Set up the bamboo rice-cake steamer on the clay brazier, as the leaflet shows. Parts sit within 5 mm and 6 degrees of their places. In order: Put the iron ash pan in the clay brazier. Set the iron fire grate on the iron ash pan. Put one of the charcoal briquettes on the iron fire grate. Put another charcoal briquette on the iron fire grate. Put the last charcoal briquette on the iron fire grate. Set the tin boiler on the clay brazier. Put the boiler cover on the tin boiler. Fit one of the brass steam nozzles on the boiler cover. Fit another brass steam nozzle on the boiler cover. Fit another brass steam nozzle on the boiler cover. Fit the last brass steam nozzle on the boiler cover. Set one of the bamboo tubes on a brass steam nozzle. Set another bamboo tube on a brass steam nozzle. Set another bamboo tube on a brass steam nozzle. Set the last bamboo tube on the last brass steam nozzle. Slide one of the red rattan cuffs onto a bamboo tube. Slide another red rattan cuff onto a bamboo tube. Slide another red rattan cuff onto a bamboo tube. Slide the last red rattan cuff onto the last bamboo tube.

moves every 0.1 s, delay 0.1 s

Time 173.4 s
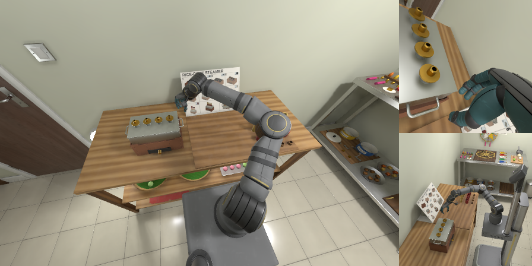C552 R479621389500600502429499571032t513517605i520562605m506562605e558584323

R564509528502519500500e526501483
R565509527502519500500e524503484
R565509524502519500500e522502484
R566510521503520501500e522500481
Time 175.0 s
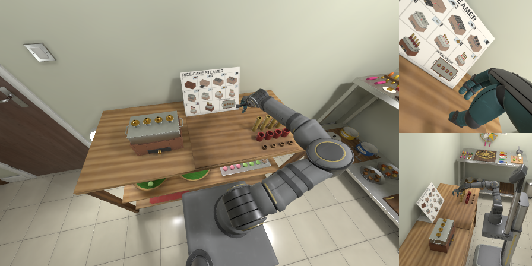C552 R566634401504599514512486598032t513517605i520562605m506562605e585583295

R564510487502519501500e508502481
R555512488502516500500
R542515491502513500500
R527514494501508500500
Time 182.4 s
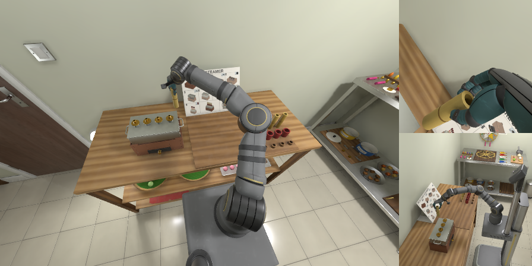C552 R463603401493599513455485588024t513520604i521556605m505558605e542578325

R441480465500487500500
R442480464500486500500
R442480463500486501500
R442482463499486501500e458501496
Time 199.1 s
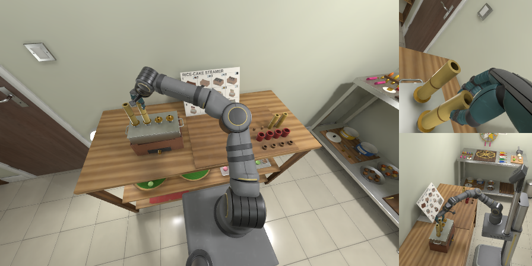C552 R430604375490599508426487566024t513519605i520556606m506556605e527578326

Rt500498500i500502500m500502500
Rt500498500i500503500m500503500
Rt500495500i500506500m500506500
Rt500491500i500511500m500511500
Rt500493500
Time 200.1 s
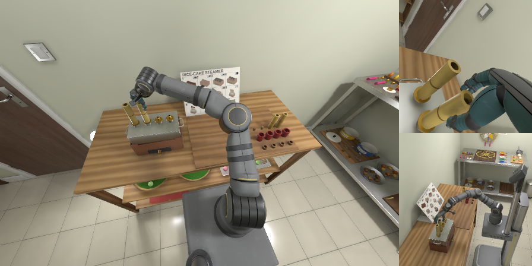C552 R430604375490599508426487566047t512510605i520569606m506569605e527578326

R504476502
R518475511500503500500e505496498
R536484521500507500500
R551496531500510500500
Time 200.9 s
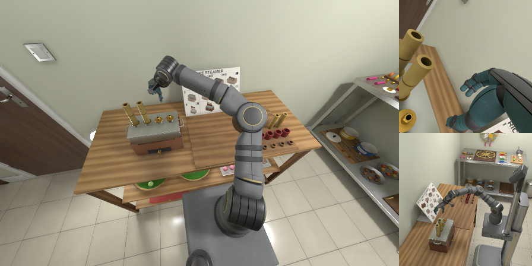C552 R451600388491599510435486575047t512510605i520569606m506569605e537576325

R563513538501512500500e532507497
R563514537501512500500e529508497
R563514537501512500500
R564514536500512500500
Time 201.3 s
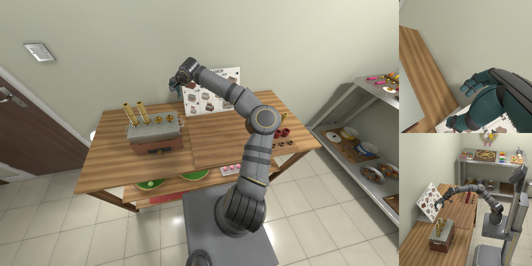C552 R471604400492599512446486583047t512510605i520569606m506569605e548579324

R565514535500512500500
R566515532500512499500e522509496
R567515529501513499500e523510495
R568515526501513499500
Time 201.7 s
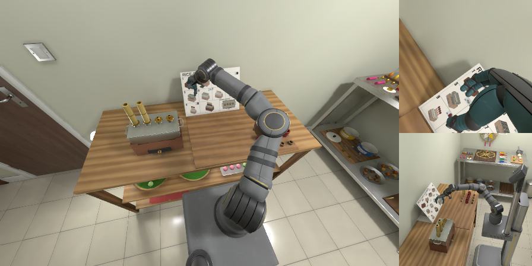C552 R493609412494599513458486590047t512510605i520569606m506569605e556581323

R569515523501513500500
R570515519500513500500
R570516516500513500500e522508490
R571515511500514500500e523508488
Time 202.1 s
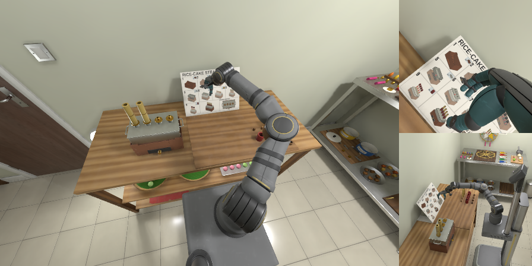C552 R515615419496599514472485595047t512510605i520569606m506569605e563584320

R572516508501514500500e524508486
R572516504501514500500e524507484
R572516500501513499500e523506483
R571515496500513499500e522505481
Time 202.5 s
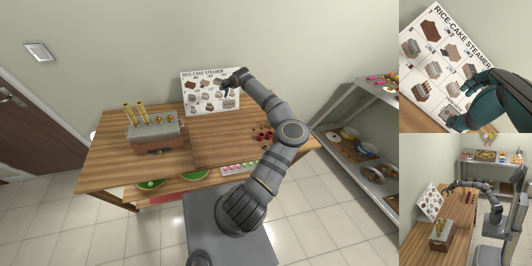C552 R539620421498599516487484598047t512510605i520569606m506569605e571587316

R572515492500513500500e523506479
R572515488500513500500e523505477
R571515485501513500500e522504475
R569515482501513500500e520503476
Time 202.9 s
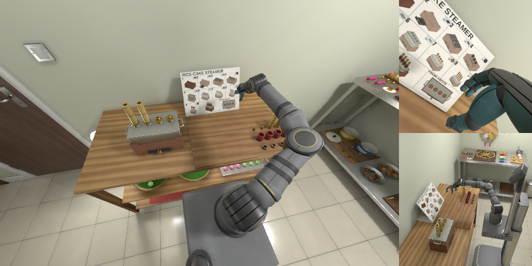C552 R562625419500599516501484599047t512510605i520569606m506569605e578589309

R569515480500513500500e519506475
R569515480500513500500
R569515479500513499500
R569515479500513499500
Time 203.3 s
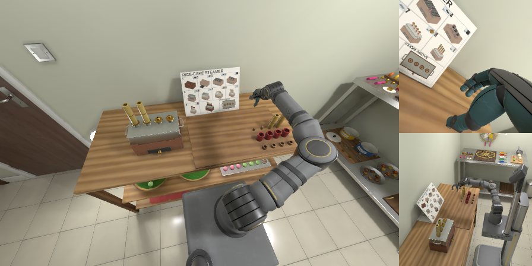C552 R585630412502599516516484597047t512510605i520569606m506569605e585591301

R569515479501512499500e513511482
R568515480501512500500
R564516481501512500500
R552517485500510500500
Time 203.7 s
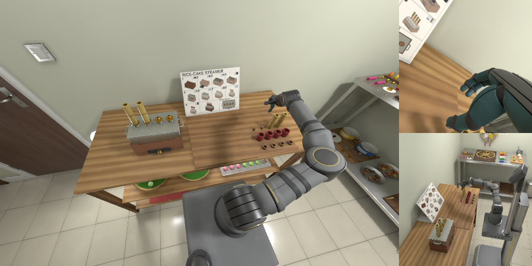C552 R608635405505598517529483594047t512510605i520569606m506569605e589594295

R537518489500507500500
R521514494
hold
hold
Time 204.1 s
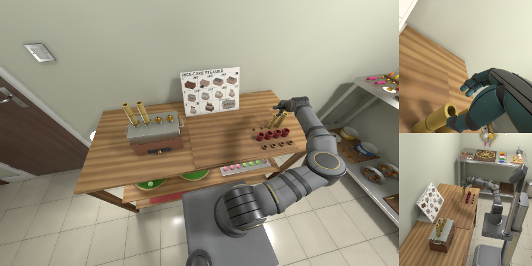C552 R620640402506598517536482592047t512510605i520569606m506569605e590597293

hold
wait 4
R498500500
hold
hold
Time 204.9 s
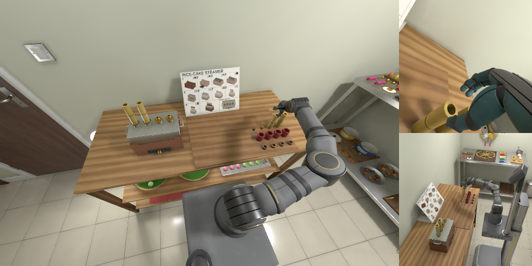C552 R620641402506598517536482591047t512510605i520569606m506569605e590597293

hold
R499509500
R499519499
R500527499e503511500
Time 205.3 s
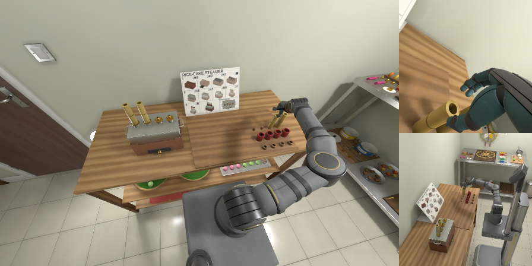C552 R620642401506598516536482591047t512510605i520569606m506569605e591597293

R500527500e503513501
R500520500
hold
hold
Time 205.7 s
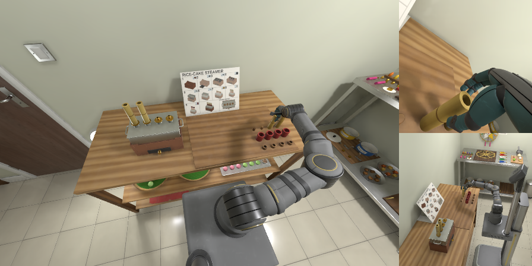C552 R620650401506598516536482592047t512510605i520569606m506569605e591600293

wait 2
Rt500503500i500497500m500497500
Rt500505500i500495500m500495500
Rm500495500
Rt500505500i500494500m500495500
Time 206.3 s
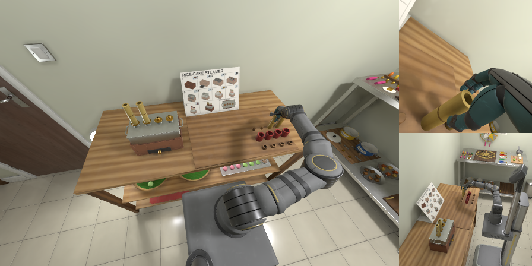C552 R620651401506598517536482591042t512512605i520567606m506567606e591601293

Rt500505500i500494500m500495500
Rt500505500i500493500m500495500
Rt500505500i500493500m500494500
Rt500506500i500493500m500494500
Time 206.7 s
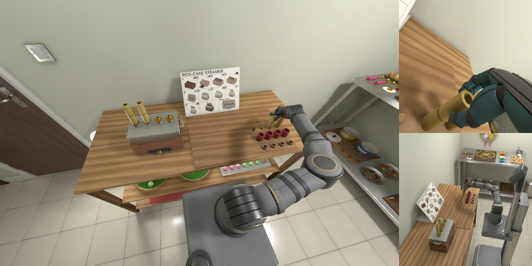C552 R620651401506598517536482591030t512517605i520560606m506560605e591601293

Rt500506500i500493500m500494500
Rt500504499i499497499m500499499
Rt501508498i499496499m500498499
Rt501510497i499496498m500498498
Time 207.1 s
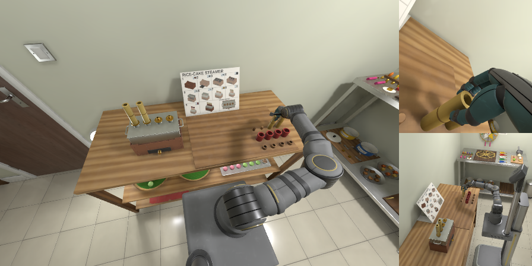C552 R620651401506598517536482591024t512519606i521555606m506556606e592601293

R499498501t501509498
R499490500
R498480501
R489473503500498500500
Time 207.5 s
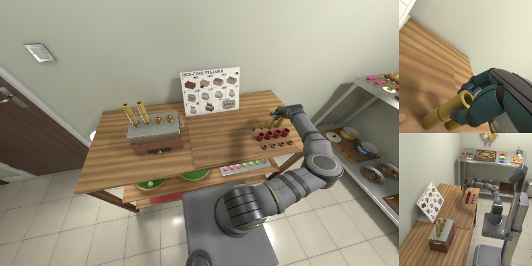C552 R620650401506598516536482591023t512520605i521556606m506557605e591601293

R476470507500496500500
R459472512499492500500e494486504
R447475515499489500500e494489507
R439478517499487500500e493491510
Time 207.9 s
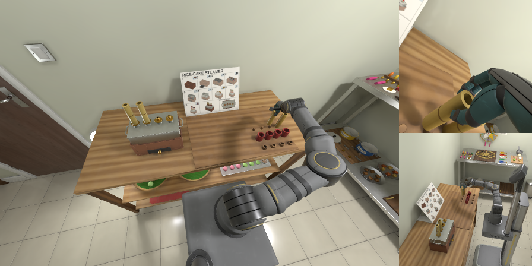C552 R613641403506598517533483593023t512520605i521556606m506557605e590596293

R436480518500487500500e492491512
R434481518500487500500
R434481518500487500500
R434480518500487500500
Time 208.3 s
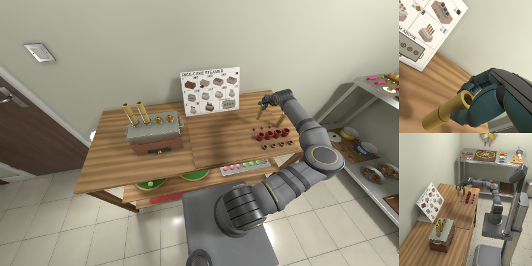C552 R593634409503599517519483597023t512520605i521556606m506557605e588593297

R434480517500487500500e486494521
R434480516500486500500
R434480514499486500500
R433480511499486500500
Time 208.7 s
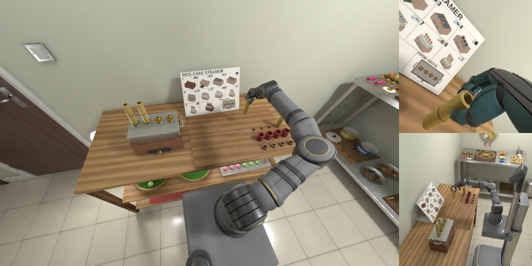C552 R572628415501599517504483598023t512520605i521556606m506557605e583590303

R432480507500486501500e482493520
R433479503500486501500e483494517
R433480500500486501500e483495516
R433479497500487500500e482493515
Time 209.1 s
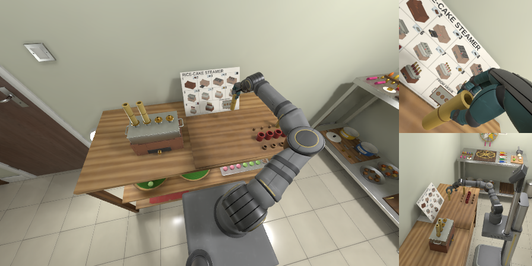C552 R550621418498599516489484598023t512520605i521556606m506557605e577587310

R433480493500487500500e482492514
R433480489500487500500e482492512
R434480486499486500500
R435480483499486500500
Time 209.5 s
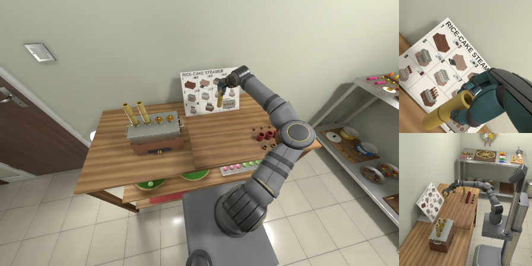C552 R528615416496599516474484595023t512520605i521556606m506557605e571585314

R435480481500487501500
R436481477500487501500e482491508
R437481474500487501500e482492508
R439482472499487500500e482492507
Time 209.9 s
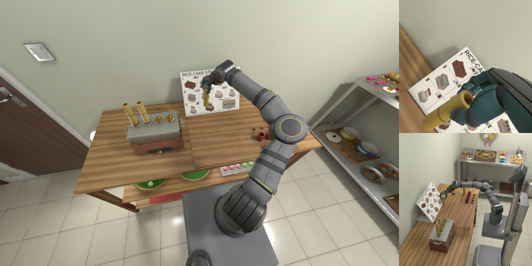C552 R506608410493599514460484590023t512520605i521556606m506557605e565581317

R440482470499488500500e480491507
R440482468500488500500e479491506
R441482467500488500500e477491506
R441482467500488500500e475491506
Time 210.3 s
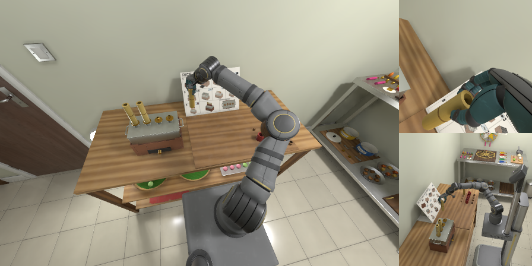C552 R486603401492599513448485584023t512520605i521556606m506557605e559579319

R441482467499488501500e472492507
R441482467499488501500e470493507
R441483467499488501500e468494506
R443486468500488500500e467495506
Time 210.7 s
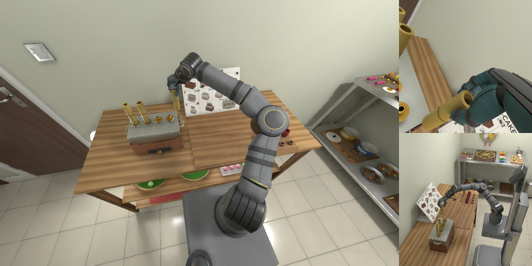C552 R466597390490599511437485576023t512520605i521556606m506557605e550576322

R446491470500489500500e468497505
R457501475500491500500
R470509483500494501500
R484510491500496501500
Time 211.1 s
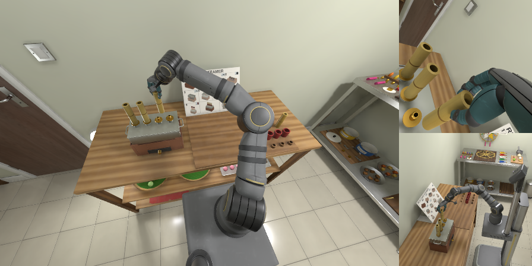C552 R448594380489599509428486568023t512520605i521556606m506557605e540575323

R493507496
hold
R500500500500500500500
hold
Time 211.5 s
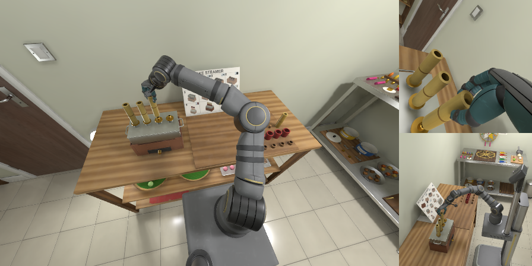C552 R444596377488599509426485565023t512520605i521556606m506557605e538575324

R501499500
R502502500
R502507500499500500500
R502511500
R502513500
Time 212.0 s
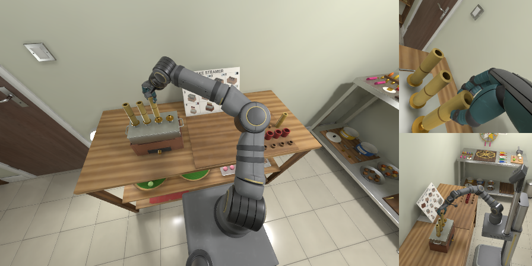C552 R444598377488599508426485565023t512520605i521556606m506557605e539575324

R502515500
R501517501
R501516500
hold
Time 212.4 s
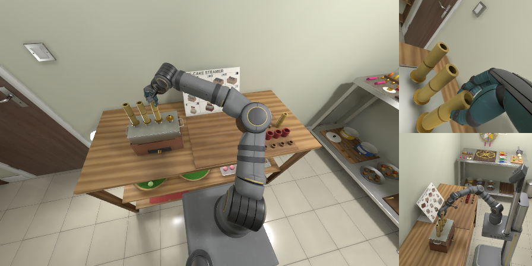C552 R444603378488599508426486565023t512520605i521556606m506557605e540576324

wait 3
Rt501504499i499497499m500499500
Rt500499500i500499500m500500501
Ri500501500m500501500
Rt500499500i500502500m500502500
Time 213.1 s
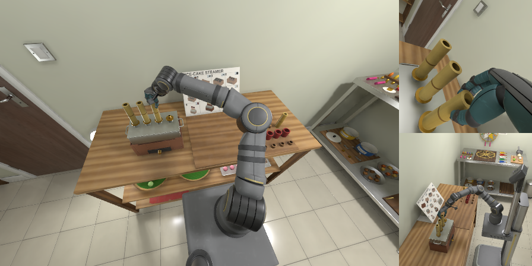C552 R444605377488599508426486565024t512520605i520556606m506557605e541577325

Rt500498500i500503500m500503499
Rt500497500i500503500m500503500
Rt500492500i500509500m500508500
Rt500492500i500510500m500509501
Rm500507500
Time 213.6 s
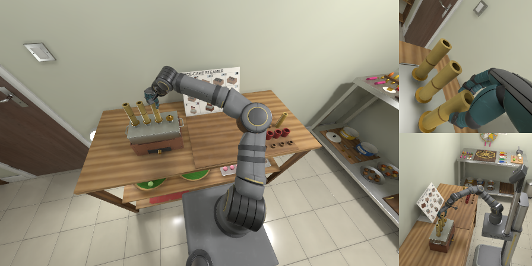C552 R444605377488599508426486565036t512514605i521563606m506563605e541577325

hold
hold
hold
R500493500
R500481500i499500500e495499500
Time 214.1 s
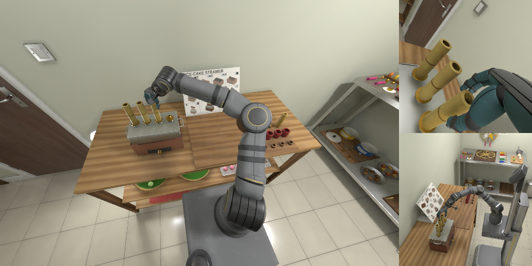C552 R444605377488599508426486565046t512510605i521569606m506568605e541577325

R510475506500502500500
R527479515500505500500
R545489525500508500500
R556500531500510500500e531503494
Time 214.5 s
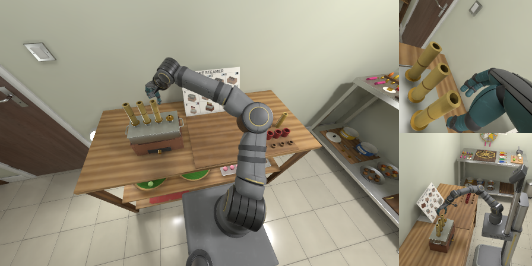C552 R449598380488599508428486568046t512510605i520569606m506568605e541576324

R561508534500511500500e534506494
R563512535500511500500e533508494
R564513535501511500500e532508493
R564513535501512499500e528509494
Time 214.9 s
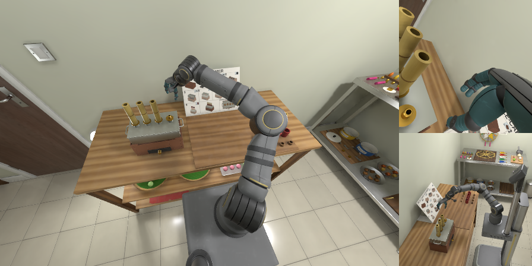C552 R468600391489599510436485576046t512510605i520569606m506568605e551577322

R563514535501512499500
R563514535500512499500
R564514535500511500500
R564513534500511500500e518512496
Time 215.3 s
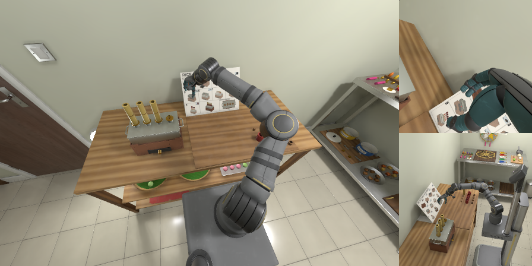C552 R489605402491599512447485583046t512510605i520569606m506568605e560580320

R565513532500512500500e517513496
R566514530501512499500e515512497
R567515528501513499500e515511495
R567515525501513500500e515511495
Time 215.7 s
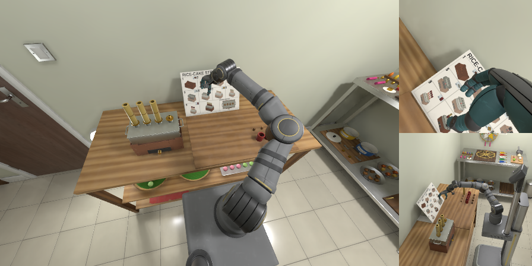C552 R510610413493599513458485590046t512510605i520569606m506568605e565584319

R568515522500513500500e514510495
R569515519500513500500e514510494
R569515515500513499500e514510493
R571515512501513499500
